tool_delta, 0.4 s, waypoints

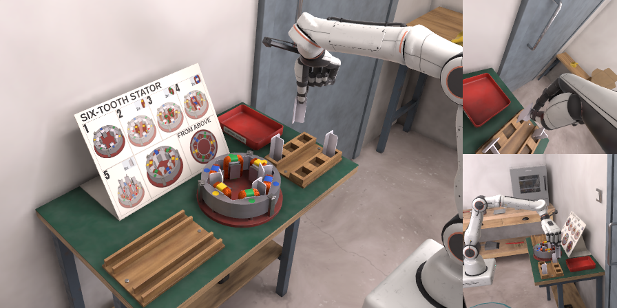R 252 763 1281, 1 100 0, 42 -1 91, 0, tips 29 58 177, 30 77 177, 8 57 91, -14 53 84, -30 54 77. Base. Camera 961, 3 61 79, 100 -4 0

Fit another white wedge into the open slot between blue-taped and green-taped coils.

R525460500500501450500t501508497i500494498m500500500r499500499l500500501
